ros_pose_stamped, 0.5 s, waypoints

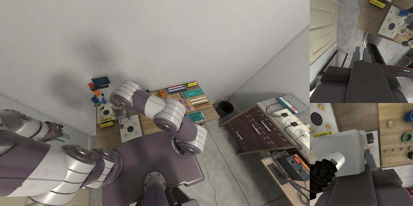R 390 116 170, 26 0 -97, 0 -100 0, 28. L 231 372 416, 1 0 -100, 14 -99 0, 13. Base. Camera 7 -16 931, 50 -14 -86, -27 -96 0
right_pose: {position: {x: 0.3904, y: 0.1164, z: 0.1701}, orientation: {x: 0.992, y: 0.001, z: 0.129, w: 0.002}}
right_gripper: {position: 0.0276}
left_pose: {position: {x: 0.2312, y: 0.3725, z: 0.4161}, orientation: {x: 0.998, y: 0.070, z: 0.002, w: 0.001}}
left_gripper: {position: 0.0127}
base: {forward: 0.0000, left: 0.0000, turn_left: 0.000}

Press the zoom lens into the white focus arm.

right_pose: {position: {x: 0.3881, y: 0.1159, z: 0.1833}, orientation: {x: 0.992, y: 0.001, z: 0.129, w: 0.003}}
right_gripper: {position: 0.0435}
left_pose: {position: {x: 0.2312, y: 0.3724, z: 0.4162}, orientation: {x: 0.998, y: 0.070, z: 0.002, w: 0.001}}
